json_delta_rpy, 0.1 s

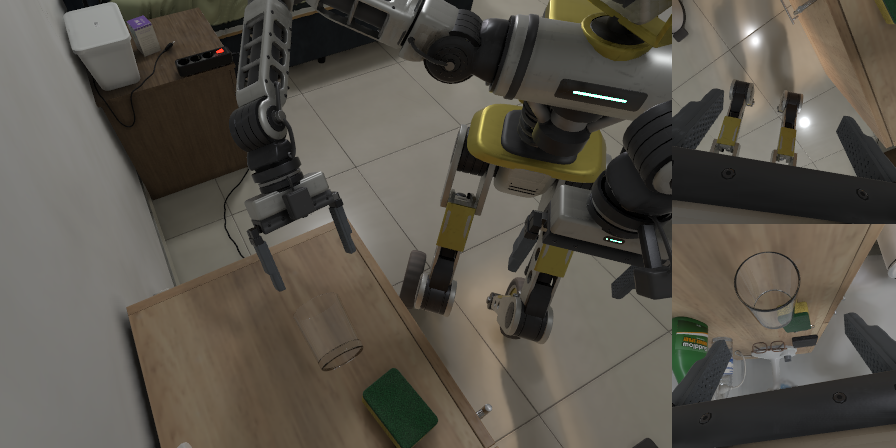R 434 -338 926, 47 51 -72, -78 62 -6, 110. L 403 -23 1013, 0 0 -100, 0 -100 0, 110. Camera 732 -208 1471, -56 -18 -81, -31 95 0

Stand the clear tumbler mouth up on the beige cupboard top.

{"right": {"position": {"x": 1.8, "y": -2.0, "z": -3.2}, "rotation": {"roll": 0.9, "pitch": 0.4, "yaw": -1.6}}}
